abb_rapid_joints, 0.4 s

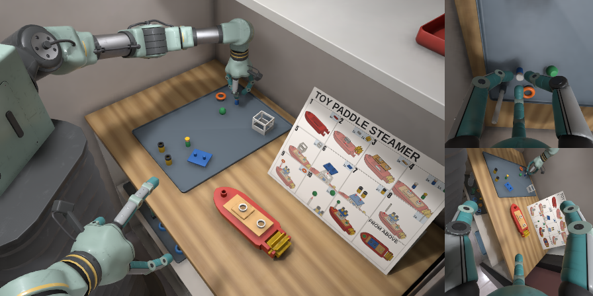R joints 50 43 -38 136 -112 79 -137, 368 -35 327, 7 84 -53, 96 8 26, 142, tips 0 -82 147, 71 41 147, -71 41 147. L joints 31 62 -16 51 94 -107 94, 397 685 61, 0 0 -100, -5 -100 0, 22, tips 0 19 147, 17 -10 146, -17 -9 146. Torso joints 486. Base. Camera 597 -318 881, -17 65 -74, 97 24 -1
T_ROB_R: MoveAbsJ [49.7,43.5,-37.7,136.0,-111.6,79.3,-137.3], vmax, fine, tool0;
T_ROB_R: g_MoveTo 142.1;
T_ROB_R: Set_thumb [0.0,-81.8,146.7];
T_ROB_R: Set_index [70.7,40.8,146.7];
T_ROB_R: Set_middle [-70.7,40.8,146.7];
T_ROB_L: MoveAbsJ [31.2,61.8,-16.0,51.0,94.4,-107.2,94.1], vmax, fine, tool0;
T_ROB_L: g_MoveTo 22.5;
T_ROB_L: Set_thumb [0.0,19.1,146.5];
T_ROB_L: Set_index [16.9,-9.7,146.5];
T_ROB_L: Set_middle [-16.6,-9.4,146.3];
Set_torso [485.6];
Set_base [0.0,0.0,0.0];

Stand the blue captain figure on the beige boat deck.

T_ROB_L: MoveAbsJ [30.5,60.7,-15.9,48.9,92.5,-104.2,91.4], vmax, fine, tool0;
T_ROB_L: g_MoveTo 22.7;
T_ROB_L: Set_thumb [0.0,18.9,146.7];
T_ROB_L: Set_index [17.1,-9.9,146.6];
T_ROB_L: Set_middle [-17.0,-9.5,146.4];
